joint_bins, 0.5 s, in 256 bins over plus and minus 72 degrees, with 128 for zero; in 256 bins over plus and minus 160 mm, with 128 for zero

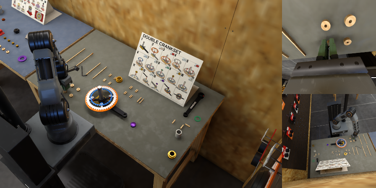R joints -46 35 122 0 22 48, 319 269 37, 1 0 -100, -3 -100 0, 8. Torso joints 584. Base. Camera -278 -723 1273, 51 36 -78, 58 -82 0

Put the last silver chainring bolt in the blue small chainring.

142 98 144 128 143 144 0 128 128 128 128
